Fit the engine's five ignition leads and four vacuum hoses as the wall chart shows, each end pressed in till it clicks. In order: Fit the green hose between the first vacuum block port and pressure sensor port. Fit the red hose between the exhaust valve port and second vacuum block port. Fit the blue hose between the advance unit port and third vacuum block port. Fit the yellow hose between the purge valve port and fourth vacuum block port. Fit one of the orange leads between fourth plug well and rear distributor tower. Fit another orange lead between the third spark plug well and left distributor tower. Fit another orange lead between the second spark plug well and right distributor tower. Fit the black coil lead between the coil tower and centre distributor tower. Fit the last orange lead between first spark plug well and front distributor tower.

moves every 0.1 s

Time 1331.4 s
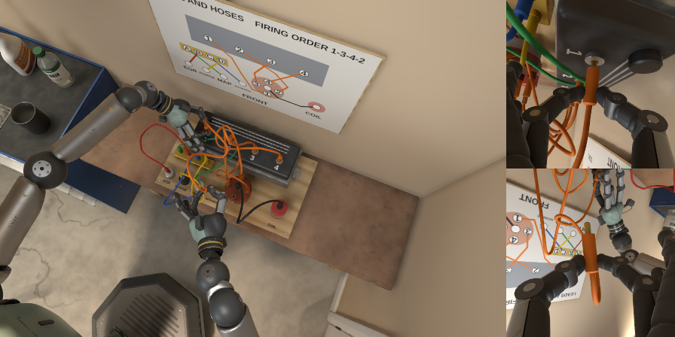C573 R469735305487534593409533475007t500487644i523577646m500512645r477578645e508744178 L458785372569570482520505598007t500513643i523422645m500489645r477414642e364725317

L496515499
L497516499
L497518498
L497518498t500463473m500552451
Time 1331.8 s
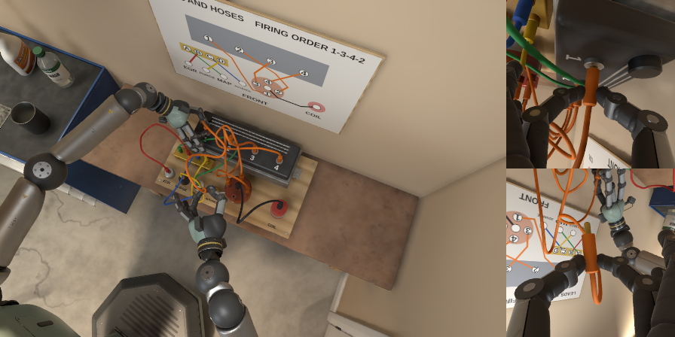C573 R468734304487534593409533475007t500487644i523577646m500512645r477578645e508744178 L458787372570569483520505598007t500513643i523422645m500489645r477414642e364726317

hold
hold
hold
L498512498
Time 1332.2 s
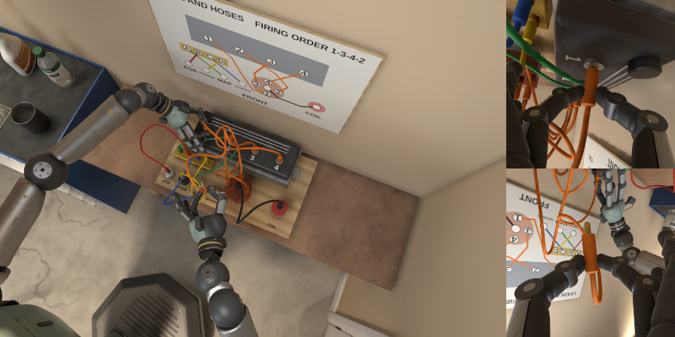C573 R469735304487534593409533475007t500487644i523577646m500512645r477578645e508744179 L458787372570569483520505598007t500512642i523422645m500488645r477414642e364726317

L498508498
L498507498
hold
hold
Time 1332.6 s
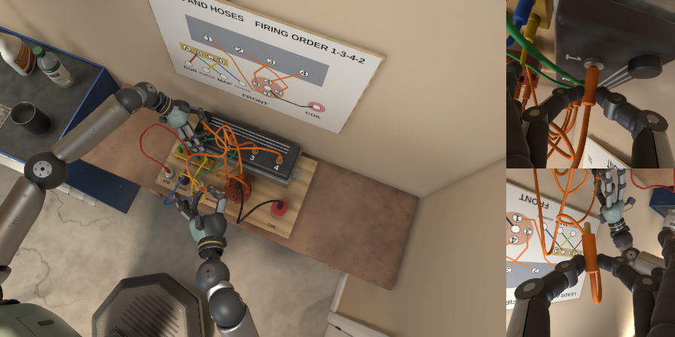C573 R469735305487534593409533475007t500487644i523577646m500512645r477578645e508744179 L458787372569570482520505598007t500512642i523422645m500488645r477414642e364726317

hold
L498504498t500471482m500545466
L498500498t500489495m500518492
L498495498t500501500m500501500
L497490498m500501500
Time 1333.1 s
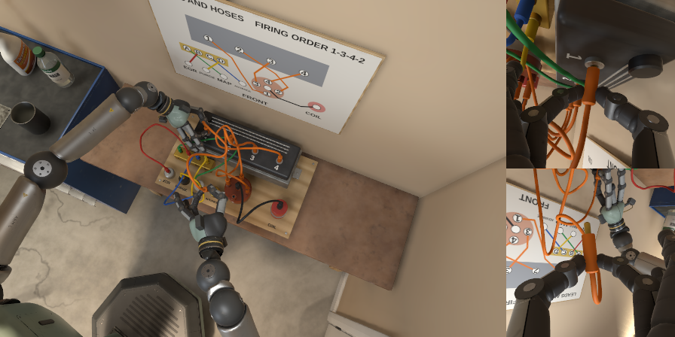C573 R469735305487534593409533475007t500487644i523577646m500512645r477578645e508744178 L458786372568571482520506598009t500514643i523422645m500487646r477414642e364725317

L498484498m500501500
L498482497t500500499m500501499
L498488497t500501500m500499499
Lt500503500i500494497m500497499r500496497
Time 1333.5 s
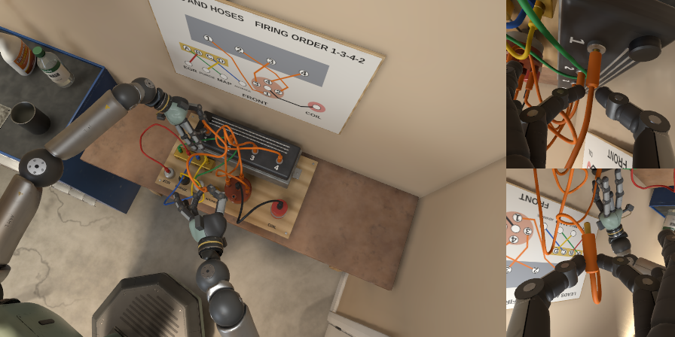C573 R469735305487534593409533475007t500487644i523577646m500512645r477578645e508744178 L458780372568571482519506598010t500515643i523422645m500487646r477414642e363721317

L499500498t500504501i500485492m500496500r500491494
Lt500504502i500483490m500497501r500488491
Lt500504502i500480486r500487489
Lt500499502i500487490m500503501
